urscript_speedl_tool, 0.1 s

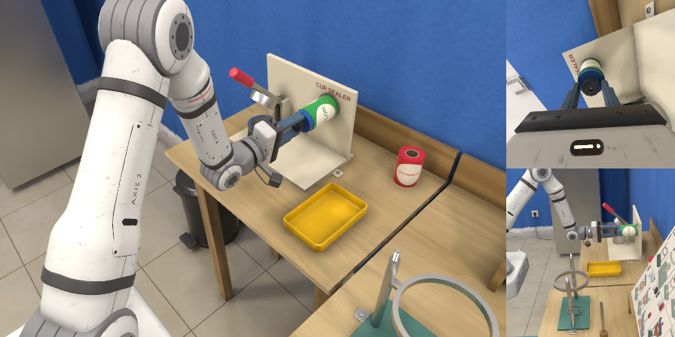R 67 547 757, 75 0 66, -17 97 19, 41. Base. Camera 697, -4 67 74, 100 6 0

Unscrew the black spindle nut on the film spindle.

speedl(in_tool([0.000, 0.000, 0.000, -0.02, 0.00, 2.04]), a=5)
rq_move(160)
set_base([0.000, 0.000, 0.00])
